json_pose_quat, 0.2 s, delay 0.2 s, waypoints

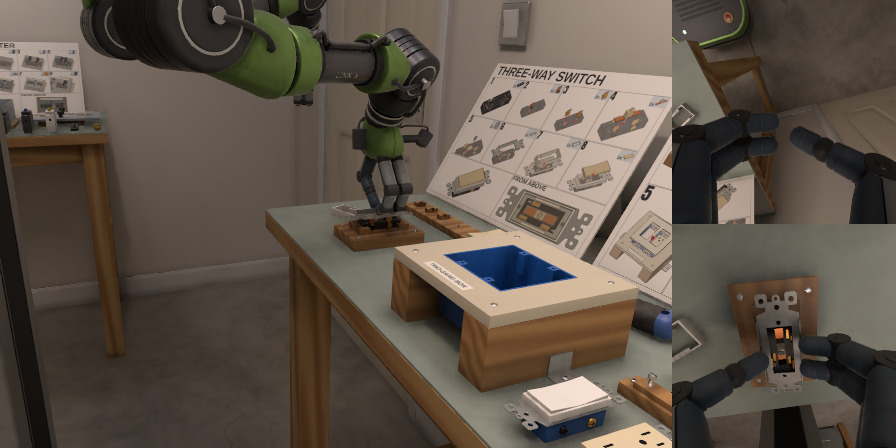R 462 1 47, 1 -8 -100, 2 -100 8, 25, tips 0 -21 129, 12 20 131, -12 20 131. L 455 368 172, 0 0 -100, 34 94 0, 9, tips 0 14 129, 12 -13 130, -12 -12 131. Base. Camera 80 -762 310, 35 88 -32, 93 -37 2
{"right": {"position": [0.462, 0.001, 0.047], "rotation": [0.041, 0.999, 0.008, 0.003], "gripper": 0.025, "thumb": [0.000, -0.021, 0.129], "index": [0.012, 0.020, 0.131], "middle": [-0.012, 0.020, 0.131]}, "left": {"position": [0.455, 0.368, 0.172], "rotation": [0.000, -0.173, -0.985, -0.001], "gripper": 0.009, "thumb": [0.000, 0.014, 0.129], "index": [0.012, -0.013, 0.130], "middle": [-0.012, -0.012, 0.131]}, "base": [0.000, 0.000, 0.000]}

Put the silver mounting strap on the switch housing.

{"right": {"position": [0.462, 0.001, 0.045], "rotation": [-0.001, 1.000, 0.008, 0.000], "gripper": 0.010, "thumb": [0.000, -0.013, 0.126], "index": [0.012, 0.013, 0.128], "middle": [-0.012, 0.013, 0.128]}, "left": {"thumb": [0.000, 0.013, 0.129], "index": [0.012, -0.013, 0.131]}}
